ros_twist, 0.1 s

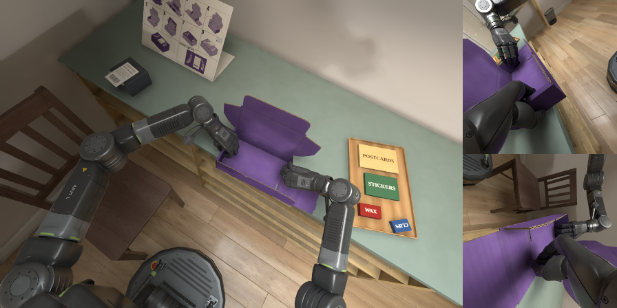R 680 -137 830, 53 28 -80, -50 87 -3, 0, tips 14 42 124, 18 54 125, 4 54 125, -13 53 121, -28 51 110. L 622 119 819, 1 4 -100, -7 100 4, 4, tips 14 -43 123, 21 -61 124, 4 -61 124, -12 -61 121, -27 -61 109. Base. Camera 319 -62 1602, 37 18 -91, 54 -84 5

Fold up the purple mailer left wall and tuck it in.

right_twist: {linear: {x: 0.000, y: 0.000, z: 0.000}, angular: {x: 0.00, y: 0.00, z: 0.00}}
right_gripper: {position: 0.000}
right_thumb: {thumb_x: 0.000, thumb_y: 0.000, thumb_z: 0.000}
right_index: {index_x: 0.000, index_y: 0.000, index_z: 0.000}
right_middle: {middle_x: 0.000, middle_y: 0.000, middle_z: 0.000}
right_ring: {ring_x: 0.000, ring_y: 0.000, ring_z: 0.000}
right_little: {little_x: 0.000, little_y: 0.000, little_z: 0.000}
left_twist: {linear: {x: 0.004, y: 0.001, z: 0.001}, angular: {x: -0.38, y: -0.03, z: -0.03}}
left_gripper: {position: 0.000}
left_thumb: {thumb_x: -0.005, thumb_y: 0.030, thumb_z: 0.020}
left_index: {index_x: 0.003, index_y: -0.013, index_z: 0.007}
left_middle: {middle_x: 0.000, middle_y: 0.000, middle_z: 0.000}
left_ring: {ring_x: -0.002, ring_y: -0.011, ring_z: 0.007}
left_little: {little_x: 0.000, little_y: 0.000, little_z: 0.000}
cmd_vel: {linear: {x: 0.000, y: 0.000}, angular: {z: 0.00}}
